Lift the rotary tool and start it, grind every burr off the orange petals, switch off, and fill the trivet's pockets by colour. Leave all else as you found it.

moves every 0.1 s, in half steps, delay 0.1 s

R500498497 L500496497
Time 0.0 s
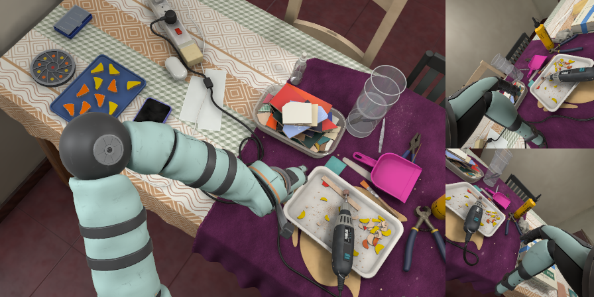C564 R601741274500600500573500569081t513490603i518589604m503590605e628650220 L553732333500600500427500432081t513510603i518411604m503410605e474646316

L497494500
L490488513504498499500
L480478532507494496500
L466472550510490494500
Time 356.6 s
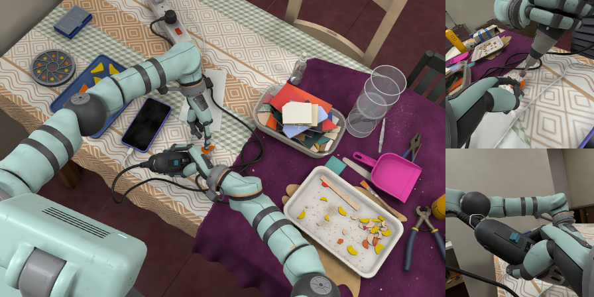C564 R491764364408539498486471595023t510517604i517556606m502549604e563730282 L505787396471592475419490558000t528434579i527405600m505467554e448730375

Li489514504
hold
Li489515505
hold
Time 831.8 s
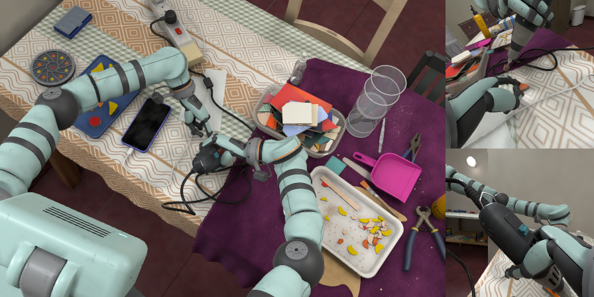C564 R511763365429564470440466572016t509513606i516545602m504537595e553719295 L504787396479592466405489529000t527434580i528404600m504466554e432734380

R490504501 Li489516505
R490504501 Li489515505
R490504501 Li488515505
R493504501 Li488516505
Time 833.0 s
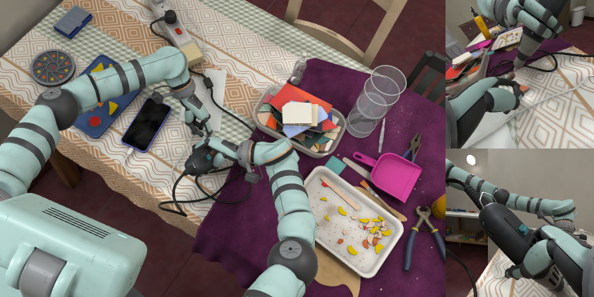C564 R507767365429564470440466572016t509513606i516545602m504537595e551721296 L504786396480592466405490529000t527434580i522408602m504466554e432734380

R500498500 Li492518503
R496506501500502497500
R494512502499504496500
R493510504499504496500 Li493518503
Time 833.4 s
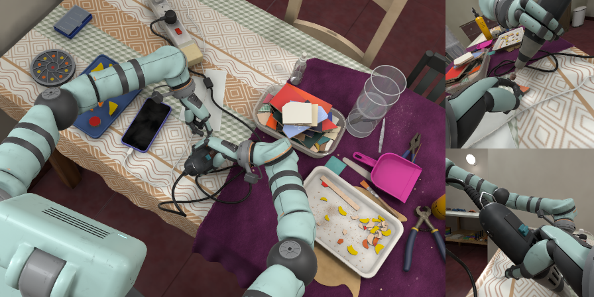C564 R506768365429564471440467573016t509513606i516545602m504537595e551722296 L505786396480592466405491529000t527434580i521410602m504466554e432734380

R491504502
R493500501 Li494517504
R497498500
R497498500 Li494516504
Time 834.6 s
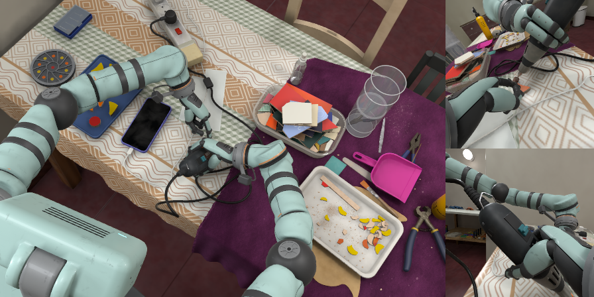C564 R504770366430565472441468574016t509513606i516545602m504537595e551723296 L504786396481592466405490529000t527434580i523409603m504466554e432734380

R503496500
Li496512503
Li496511503
hold
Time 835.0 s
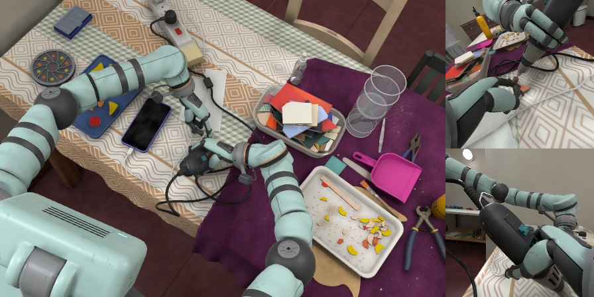C564 R505770366430565472441468574016t509513606i516545602m504537595e551723296 L504786396480592466405490528000t527434580i524409603m504466554e432734380

hold
R500496500
hold
R500494500 Li496511502
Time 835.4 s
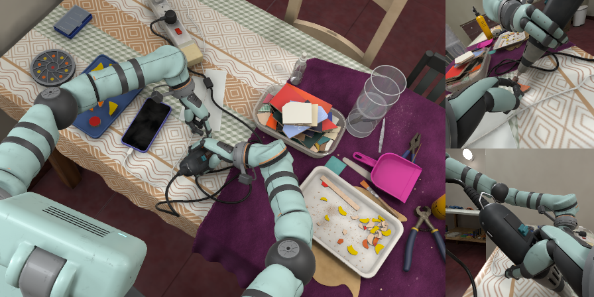C564 R505770366430565472441468574016t509513606i516545602m504537595e550723296 L504786396480592466405490528000t527434580i524408602m504466554e432734380

R498494501
hold
R501496502 Li495511503
hold
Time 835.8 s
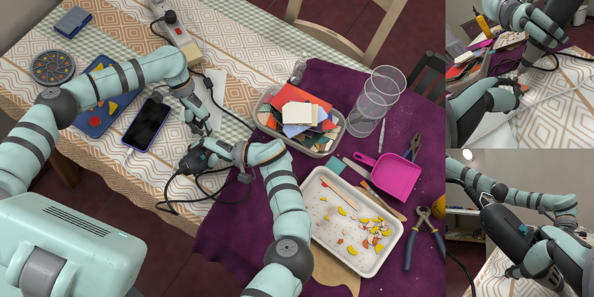C564 R504770367430565472441468574016t509513606i516545602m504537595e550723297 L504786396480592466405490528000t527434580i525408602m504466554e432734380

hold
hold
Li494512504
Li493512504
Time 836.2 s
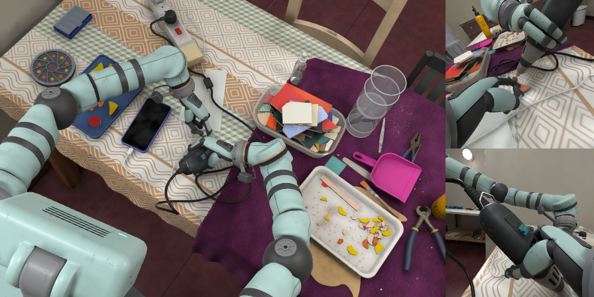C564 R504770367430565472441468574016t509513606i516545602m504537595e550723297 L504786396480592466405490529000t527434580i525408602m504466554e432734380

hold
Li493511503
hold
hold
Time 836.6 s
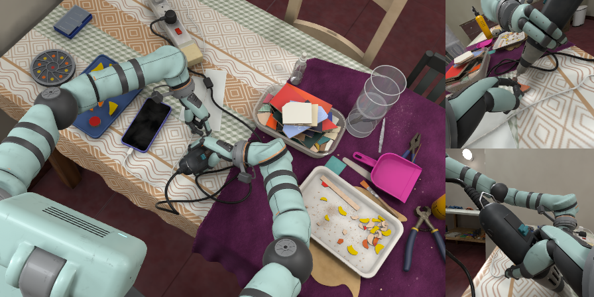C564 R504770367430565472441468574016t509513606i516545602m504537595e550723297 L504786396480592466405490529000t527434580i525408602m504466554e432734380

hold
Li493511503
hold
hold
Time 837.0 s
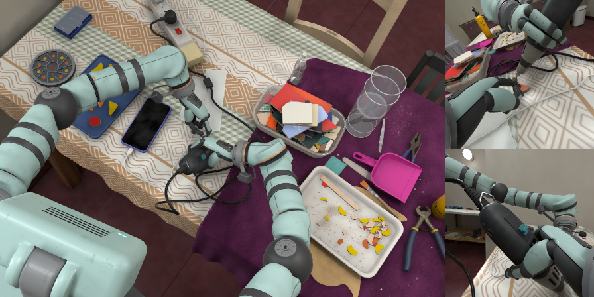C564 R504770367430565472441468574016t509513606i516545602m504537595e550723297 L504786396480592466405490529000t527434580i525408602m504466554e432734380

hold
Li492510503
hold
hold
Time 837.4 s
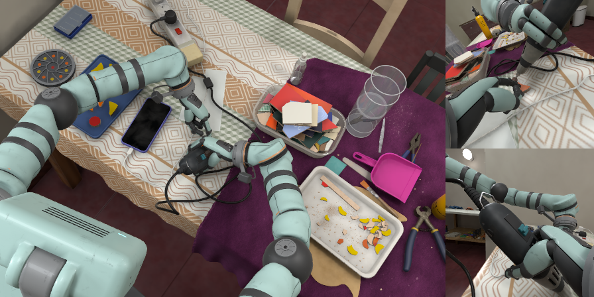C564 R504770367430565472441468574016t509513606i516545602m504537595e550723297 L504786396480592466405490529000t527434580i525408602m504466554e432734380

hold
R500496497
hold
R500496497
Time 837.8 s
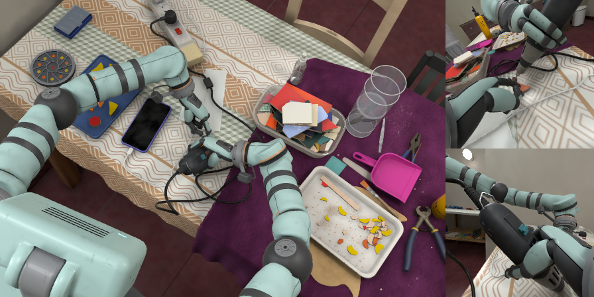C564 R504770367430565472441468574016t509513606i516545602m504537595e550723297 L504786396480592466405490529000t527434580i525408602m504466554e432734380

R500496497
R500496497
R500496497
R500496497
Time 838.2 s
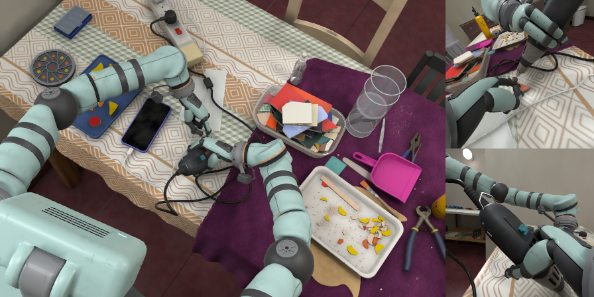C564 R504770366430565472441468574016t509513606i516545602m504537595e550723296 L504786396480592466405490529000t527434580i525408602m504466554e432734380

Li492511502
hold
hold
Li492511503
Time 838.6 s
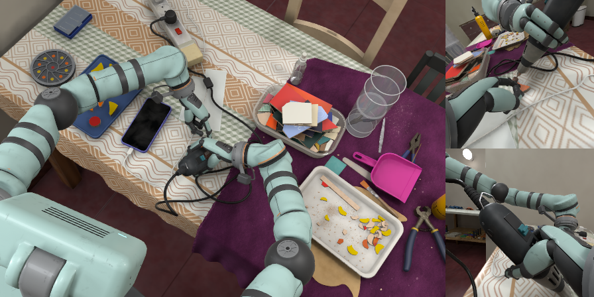C564 R504770366430565472441468574016t509513606i516545602m504537595e550723296 L504786396480592466405490529000t527434580i524408601m504466554e432734380

Li492512503
hold
hold
hold
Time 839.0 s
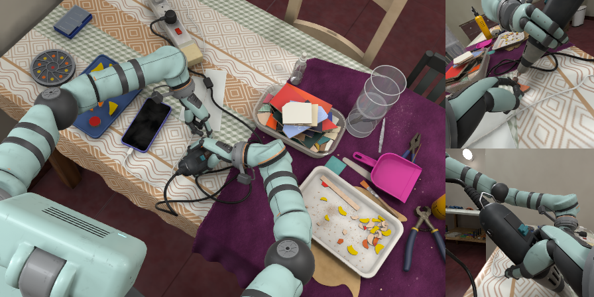C564 R504770366430565472441468574016t509513606i516545602m504537595e550723296 L504786396480592466405490529000t527434580i524408601m504466554e432734380

hold
Li492513504
hold
hold
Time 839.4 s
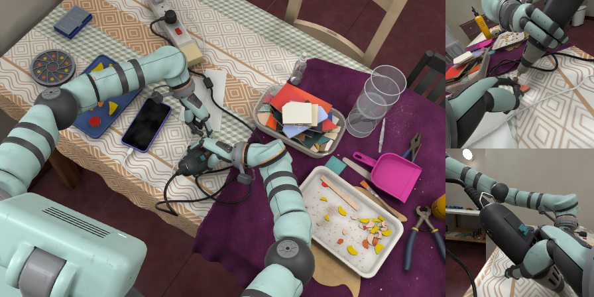C564 R504770366430565472441468574016t509513606i516545602m504537595e550723296 L504786396480592466405490529000t527434580i524408602m504466554e432734380

Li492511503
hold
hold
hold
